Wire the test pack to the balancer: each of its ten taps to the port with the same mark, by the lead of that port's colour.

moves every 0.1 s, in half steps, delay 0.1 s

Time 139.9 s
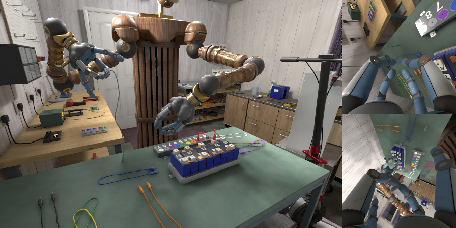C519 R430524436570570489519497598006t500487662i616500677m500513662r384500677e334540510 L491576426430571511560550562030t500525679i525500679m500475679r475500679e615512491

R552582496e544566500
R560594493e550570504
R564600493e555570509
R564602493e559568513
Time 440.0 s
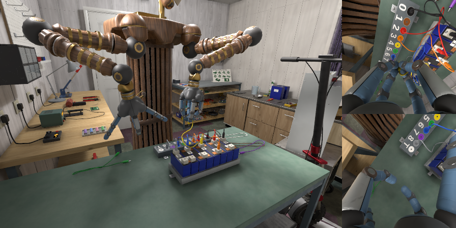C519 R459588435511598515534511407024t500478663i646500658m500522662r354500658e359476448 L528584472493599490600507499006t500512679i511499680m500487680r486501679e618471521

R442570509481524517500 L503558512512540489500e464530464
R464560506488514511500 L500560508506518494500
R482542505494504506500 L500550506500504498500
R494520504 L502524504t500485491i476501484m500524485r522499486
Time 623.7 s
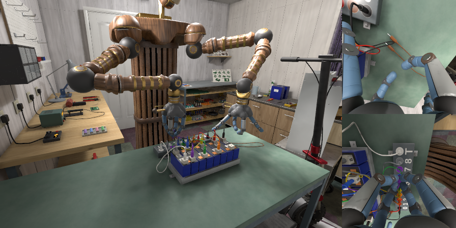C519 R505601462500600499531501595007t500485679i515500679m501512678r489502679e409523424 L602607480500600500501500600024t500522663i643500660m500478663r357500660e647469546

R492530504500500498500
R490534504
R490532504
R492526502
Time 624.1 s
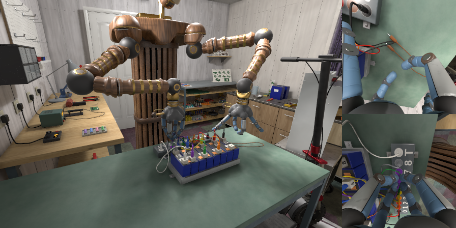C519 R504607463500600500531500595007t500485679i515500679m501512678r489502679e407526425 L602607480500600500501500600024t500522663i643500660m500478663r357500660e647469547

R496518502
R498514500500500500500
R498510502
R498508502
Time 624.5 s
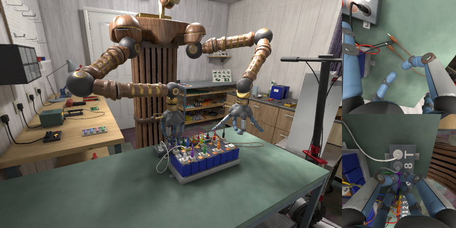C519 R503612463500600500530500595007t500485679i515500679m501512678r489502679e406528426 L602607480500600500501500600024t500522663i643500660m500478663r357500660e647469546

R498510502t500516490i477500485m499479486r522498485
Rt500518489i474500483m499476484r524498483
R498510500t500520487i471500481m499474482r527498481
Rt500520488m499473482
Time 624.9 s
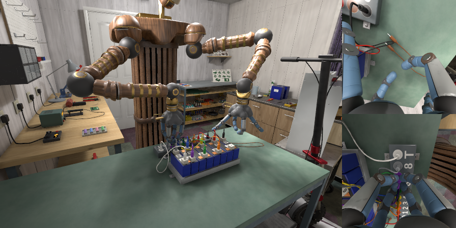C519 R503612463501600500530500595006t500486679i515500679m501512678r489502678e406528427 L602607481500600500501500600024t500522663i643500660m500478663r357500660e647469546

hold
R498508502
R498502502
R502498500
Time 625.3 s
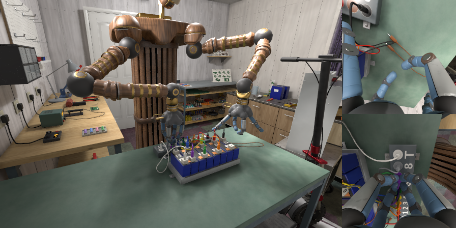C519 R503612463500600500531500595006t500486679i515500679m501512678r489502678e406528427 L602607480500600500501500600024t500522663i643500660m500478663r357500660e647469546

R512498497
R520498495i472500482m499474483r526498482
R522498493t500515491i479500487m499481488r519498488
R522498493i478500487
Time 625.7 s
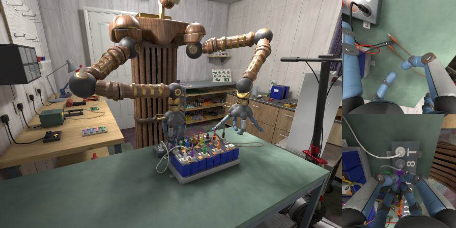C519 R507612462500600500530500595006t500486679i515500679m501512678r489502678e409528426 L602607480500600500501500600024t500522663i643500660m500478663r357500660e647469546

R520498493t500515492i479500487
hold
R490498504t500516490i476500485m499479486r521498486
R476498511t500518489i474500483m499476484r524498484
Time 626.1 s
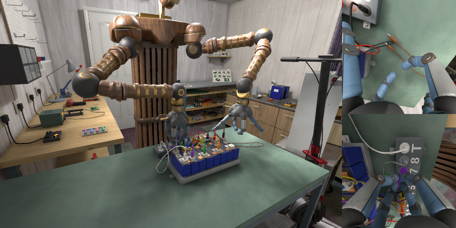C519 R509612461500600500530500595007t500485679i515500679m501512678r489502678e413528425 L602607480500600500501500600024t500522663i643500660m500478663r357500660e647469546

R475500513t500519488i473500482r525498483
R482504511t500515491i479500487m499481488r519498488
R490508504
R496510502i478500487m499480488r520498488
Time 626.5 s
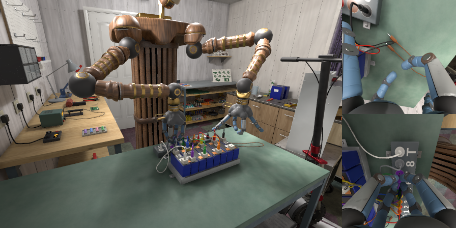C519 R506612462501600500530500595006t500486679i515500679m501512678r489502678e409528426 L602607480500600500501500600024t500522663i643500660m500478663r357500660e647469547

Rt500517490i475500485m499477486r523498486
Rt500519488i472500482m499475483r525498483
Rt500520488i471500481m499473482r527498482
R496510502
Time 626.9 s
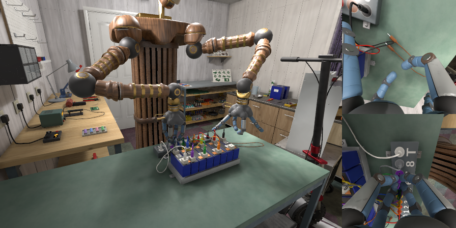C519 R506612462501600500530500595006t500486679i515500679m501512678r489502678e408528426 L602607480500600500501500600024t500522663i643500660m500478663r357500660e647469546

R496508502
R496502502
R496498500
hold
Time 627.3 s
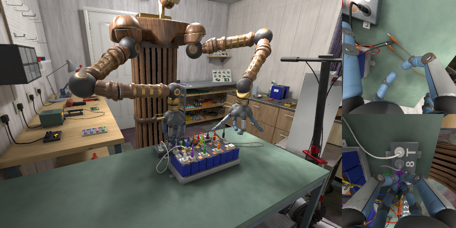C519 R505612462501600500530500595006t500486679i515500679m501512678r489502678e408528426 L602607480500600500501500600024t500522663i643500660m500478663r357500660e647469546

R496502500i472500481m499474482r526498482
R496508502t500515492i479500487m499481488r519498488
R496510502t500516491i476500486m499479487r521498487
R498510500t500518489i474500483m499476484r524498484
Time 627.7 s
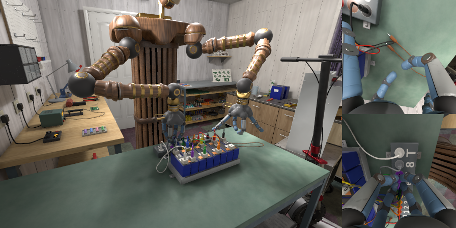C519 R505612462501600500530500595006t500486679i515500679m501512678r489502678e408528426 L602607480500600500501500600024t500522663i643500660m500478663r357500660e647469546

R498510500t500520487i471500481m499474482r526498482
hold
hold
R498504502
R498498502
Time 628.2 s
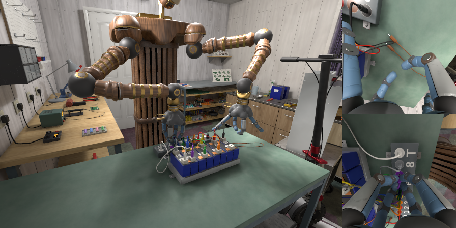C519 R505612462501600500531500595006t500486679i515500679m501512678r490502678e408528426 L602607480500600500501500600024t500522663i643500660m500478663r357500660e647469546

R498496504
R500496506t500518490i474500484m499477485r523498485
R500500506t500514492i478500487m499481489r519498488
R500504504
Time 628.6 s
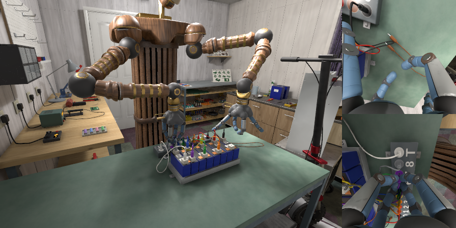C519 R505612463500600500530500595006t500486679i515500679m501512678r489502678e408528426 L602607480500600500501500600024t500522663i643500660m500478663r357500660e647469546

R500508502m499481488
R498510500t500516491i477500486m499480487r520498487
R498510500t500518489i474500484m499477485r523498485
Rt500519488i472500482m499475483r525498483
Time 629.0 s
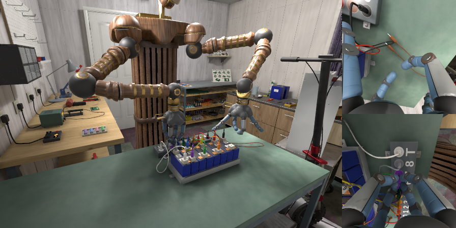C519 R505612463501600500530500595006t500485679i515500679m501512678r489502678e409529426 L602607481500600500501500600024t500522663i643500660m500478663r357500660e647469546

Rt500520487i471500480m499473482r526498481
R498510502
Ri471500481
R498504502
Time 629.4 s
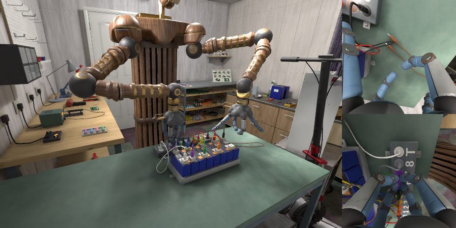C519 R505612463500600500530500595006t500486679i515500679m501511678r489502678e409529426 L602607480500600500501500600024t500522663i643500660m500478663r357500660e647469546

R498498500
R498496498
R500496496t500518490i474500484m499477485r523498485
R500500498t500515491i479500487m499481488r519498488
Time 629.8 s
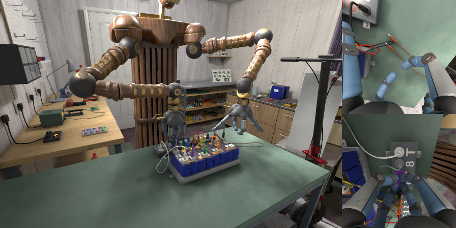C519 R505612462500600500530500595006t500486679i515500679m501511678r489502678e409528426 L602607480500600500501500600024t500522663i643500660m500478663r357500660e647469546

R500504500
R500508500t500515491
R498510500t500516491i477500486m499480487r520498487
Rt500518489i475500484m499477485r523498485
